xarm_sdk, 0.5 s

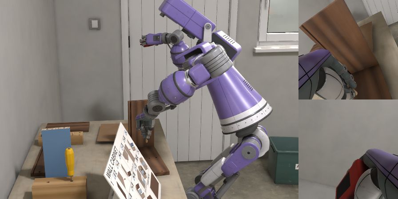R 541 -322 391, 67 -66 -34, 74 66 17, 35, tips 3 22 122, 21 69 125, 5 75 126, -14 65 122. L 226 383 118, 3 -4 -100, -81 59 -4, 0, tips 15 -40 124, 24 -54 126, 6 -50 124, -10 -41 62. Base. Camera -463 1886 791, 39 -87 -29, -91 -41 -1
right.set_servo_cartesian([540.5, -322.0, 390.7, 153.6, 67.9, 107.0])
right.set_gripper_position(309)
right.move_thumb(3.5, 21.7, 122.5)
right.move_index(21.3, 68.5, 125.0)
right.move_middle(5.4, 74.5, 125.8)
right.move_ring(-14.3, 65.5, 121.6)
left.set_servo_cartesian([226.5, 382.7, 117.7, -177.6, -0.7, -126.2])
left.set_gripper_position(0)
left.move_thumb(15.0, -39.7, 123.9)
left.move_index(24.2, -53.8, 125.6)
left.move_middle(6.2, -49.9, 124.5)
left.move_ring(-10.0, -41.4, 61.7)
base.move(0.0, 0.0, 0.0)

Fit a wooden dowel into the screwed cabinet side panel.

right.set_servo_cartesian([540.0, -321.8, 391.6, 153.5, 67.9, 106.9])
right.set_gripper_position(178)
right.move_thumb(12.2, 69.7, 100.4)
right.move_index(20.0, 40.2, 113.2)
right.move_middle(4.8, 54.9, 119.1)
right.move_ring(-12.6, 61.1, 120.5)
left.set_servo_cartesian([184.2, 371.7, 59.5, -177.9, -0.1, -125.7])
left.move_thumb(15.9, -43.7, 122.5)
left.move_index(23.4, -50.9, 124.7)
left.move_middle(6.1, -48.8, 124.0)
left.move_ring(-10.0, -41.5, 61.7)
base.move(-0.2, 0.2, 0.0)
